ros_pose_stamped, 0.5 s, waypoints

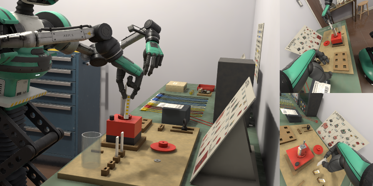R 507 -142 214, -7 11 -99, 89 46 -1, 2, tips 15 35 124, 16 59 126, 7 45 62, -10 43 56, -22 42 50. L 466 283 237, -15 -8 -99, -46 89 -1, 32, tips 15 -23 124, 23 -70 126, 6 -71 126, -10 -40 66, -22 -40 60. Base. Camera 800 -1215 438, -23 95 -19, 97 24 4
right_pose: {position: {x: 0.5065, y: -0.1417, z: 0.2143}, orientation: {x: -0.520, y: -0.852, z: -0.028, w: 0.057}}
right_gripper: {position: 0.0018}
right_thumb: {thumb_x: 0.0152, thumb_y: 0.0353, thumb_z: 0.1242}
right_index: {index_x: 0.0162, index_y: 0.0594, index_z: 0.1255}
right_middle: {middle_x: 0.0066, middle_y: 0.0449, middle_z: 0.0625}
right_ring: {ring_x: -0.0097, ring_y: 0.0435, ring_z: 0.0556}
right_little: {little_x: -0.0221, little_y: 0.0420, little_z: 0.0504}
left_pose: {position: {x: 0.4656, y: 0.2831, z: 0.2365}, orientation: {x: 0.233, y: -0.969, z: 0.023, w: 0.082}}
left_gripper: {position: 0.0321}
left_thumb: {thumb_x: 0.0151, thumb_y: -0.0231, thumb_z: 0.1244}
left_index: {index_x: 0.0234, index_y: -0.0699, index_z: 0.1255}
left_middle: {middle_x: 0.0060, middle_y: -0.0705, middle_z: 0.1255}
left_ring: {ring_x: -0.0097, ring_y: -0.0405, ring_z: 0.0662}
left_little: {little_x: -0.0218, little_y: -0.0395, little_z: 0.0596}
base: {forward: 0.0000, left: 0.0000, turn_left: 0.000}

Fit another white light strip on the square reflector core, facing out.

right_pose: {position: {x: 0.5118, y: -0.0686, z: 0.2161}, orientation: {x: -0.136, y: -0.988, z: -0.007, w: 0.078}}
right_gripper: {position: 0.0004}
right_thumb: {thumb_x: 0.0160, thumb_y: 0.0460, thumb_z: 0.1213}
right_index: {index_x: 0.0177, index_y: 0.0486, index_z: 0.1221}
right_middle: {middle_x: 0.0066, middle_y: 0.0450, middle_z: 0.0631}
right_ring: {ring_x: -0.0098, ring_y: 0.0437, ring_z: 0.0554}
right_little: {little_x: -0.0218, little_y: 0.0421, little_z: 0.0504}
left_pose: {position: {x: 0.4657, y: 0.2832, z: 0.2360}, orientation: {x: 0.233, y: -0.969, z: 0.023, w: 0.083}}
left_thumb: {thumb_x: 0.0149, thumb_y: -0.0232, thumb_z: 0.1244}
left_ring: {ring_x: -0.0098, ring_y: -0.0406, ring_z: 0.0654}
left_little: {little_x: -0.0216, little_y: -0.0395, little_z: 0.0597}
base: {forward: -0.0001, left: 0.0000, turn_left: 0.000}
